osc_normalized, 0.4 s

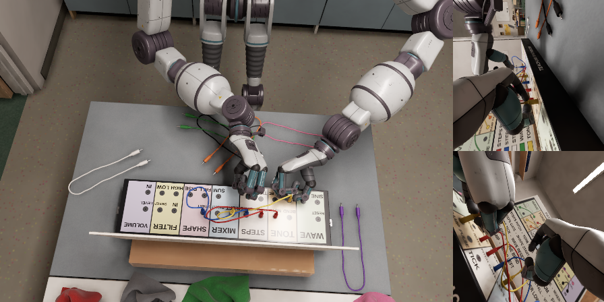R 707 46 153, 83 -21 -51, 55 46 70, 6, tips 24 39 134, 26 78 135, 9 54 93. L 691 190 87, 86 -5 -51, 0 99 -10, 0, tips 24 -44 132, 27 -73 134, 9 -53 88. Base. Camera 1063 -11 1194, -43 0 -90, -5 100 3

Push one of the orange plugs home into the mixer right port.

[0.000, 0.000, 0.000, 0.000, 0.000, 0.000, 0.89, 0.000, 0.000, 0.000, 0.000, 0.000, 0.000, 0.000, 0.000, 0.000, -0.106, 0.007, 0.131, 0.000, 0.000, 0.000, 0.88, 0.001, 0.006, 0.001, -0.004, -0.004, 0.003, 0.000, -0.007, 0.008, 0.000, 0.000, 0.000]
